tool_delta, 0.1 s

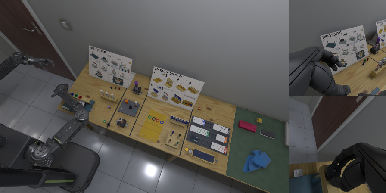R -677 1263 671, 0 100 0, -41 0 91, 20, tips 9 24 104, 21 57 105, 6 55 105, -8 34 50, -18 33 45. L -712 1032 748, 52 76 -38, -58 0 -81, 41, tips 13 -13 105, 20 -66 106, 5 -66 105, -9 -34 55, -18 -32 50. Base. Camera 1382, 0 90 44, 100 0 0

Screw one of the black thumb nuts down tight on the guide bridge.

R500501500499500518485t510534483i497481494m499484493r500501498l500501499 L500500500t500501500i500500500m500500500r500500500l500500500 B500500500
